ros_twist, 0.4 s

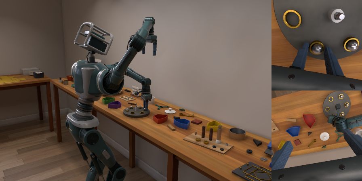R 351 -224 1349, 0 0 -100, 0 100 0, 110. L 423 -108 904, 0 1 -100, 34 94 1, 34. Base. Camera -735 -1585 1530, 56 79 -25, 81 -58 0

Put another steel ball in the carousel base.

right_twist: {linear: {x: 0.000, y: 0.000, z: 0.000}, angular: {x: 0.00, y: 0.00, z: 0.00}}
right_gripper: {position: 0.110}
left_twist: {linear: {x: 0.030, y: 0.082, z: 0.125}, angular: {x: -0.01, y: 0.03, z: 0.19}}
left_gripper: {position: 0.038}
cmd_vel: {linear: {x: 0.000, y: 0.000}, angular: {z: 0.000}}
